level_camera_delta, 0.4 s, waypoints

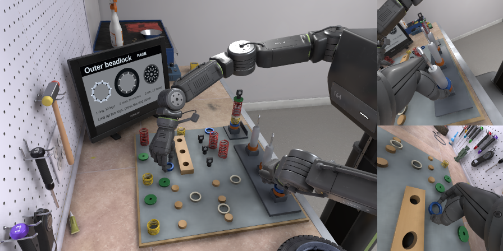R -48 577 621, 6 100 -3, -32 -1 -95, 18, tips 13 16 104, 14 58 106, 5 36 58, -8 34 52, -17 33 47. L 258 529 505, 30 95 13, 36 1 -93, 19, tips 12 -16 104, 12 -57 105, 6 -38 53, -8 -36 47, -19 -35 43. Base. Camera 601, 2 57 82, 100 -3 0

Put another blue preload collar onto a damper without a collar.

R500503500500500500486t501514497i502486496m500500497r500500498l500500499 L500504500500500500485t501486497i502514496m500500500r500500500l500500500 B500500500
